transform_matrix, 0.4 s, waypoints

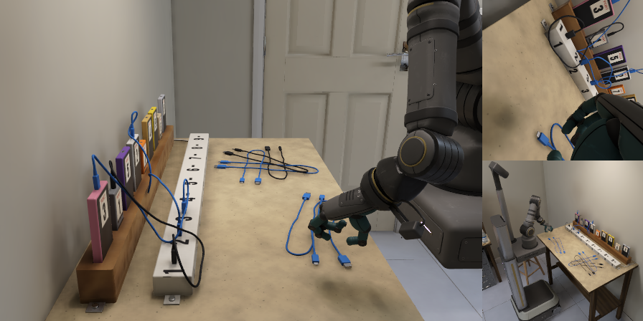R 337 152 881, -10 -35 -93, 94 -35 3, 14, tips 14 21 90, 14 58 91, 5 37 63. Base. Camera 522 793 1243, -4 -94 -33, -100 4 1
matrix: 0.338 0.936 -0.101 0.337 0.869 -0.351 -0.348 0.152 -0.362 0.030 -0.932 0.881; gripper: 0.014; thumb: 0.014 0.021 0.090; index: 0.014 0.058 0.091; middle: 0.005 0.037 0.063
base: 0.000 0.000 0.000

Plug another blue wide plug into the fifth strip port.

matrix: 0.338 0.936 -0.102 0.337 0.869 -0.351 -0.347 0.151 -0.361 0.029 -0.932 0.881; thumb: 0.015 0.020 0.091
base: -0.001 -0.112 -0.001
